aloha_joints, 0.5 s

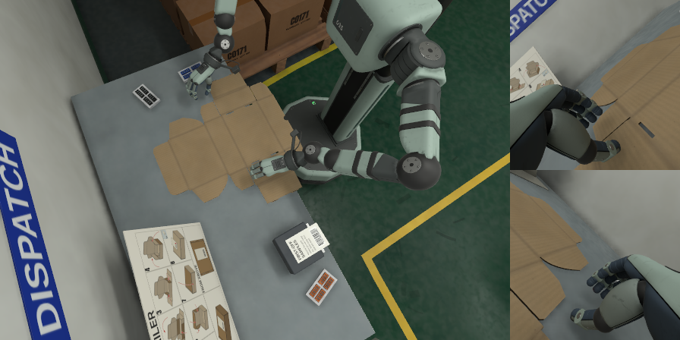R joints 112 25 19 103 -11 33 -35, 583 -148 45, 26 23 -94, 95 13 29, 35, tips 13 15 105, 18 62 106, 4 62 105, -10 62 102. L joints 97 58 38 117 -18 39 -73, 520 204 45, 36 -24 -90, -92 6 -38, 38, tips 13 -13 104, 18 -63 105, 4 -63 105, -10 -63 102. Torso joints 721. Base. Camera 691 459 977, -16 -26 -95, -89 45 3
[1.694, 1.011, 0.668, 2.050, -0.319, 0.684, -1.281, 0.47, 0.013, -0.013, 0.104, 0.018, -0.063, 0.105, 0.004, -0.063, 0.105, -0.010, -0.063, 0.102, 1.949, 0.431, 0.338, 1.792, -0.185, 0.584, -0.611, 0.43, 0.013, 0.015, 0.105, 0.018, 0.062, 0.106, 0.004, 0.062, 0.105, -0.010, 0.062, 0.102, 0.721, 0.000, 0.000, 0.000]

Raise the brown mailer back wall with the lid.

[1.149, 0.943, 0.712, 2.256, -1.219, 0.595, -1.634, 0.30, 0.013, -0.020, 0.104, 0.018, -0.059, 0.105, 0.004, -0.061, 0.105, -0.010, -0.059, 0.102, 1.667, 0.613, 0.452, 1.374, -0.577, -0.078, -0.356, 0.22, 0.013, 0.024, 0.105, 0.018, 0.053, 0.106, 0.004, 0.054, 0.105, -0.010, 0.054, 0.102, 0.721, 0.000, 0.000, 0.000]
